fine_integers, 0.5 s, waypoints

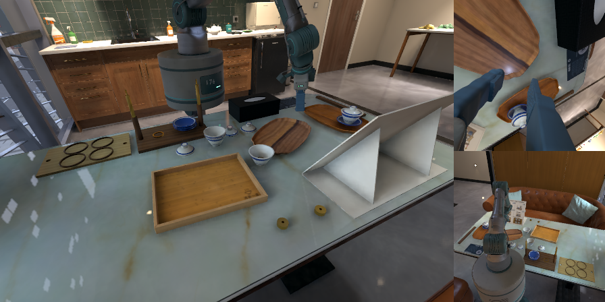R 613 77 876, -11 44 -89, -48 76 43, 45. Base. Camera 988 -703 1187, -60 57 -56, 71 71 -3
61306,7693,87575,-7975,29397,7269,4501,0,0,0

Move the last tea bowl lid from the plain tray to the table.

73090,23338,87438,-8160,28774,4830,4500,17,-30,0
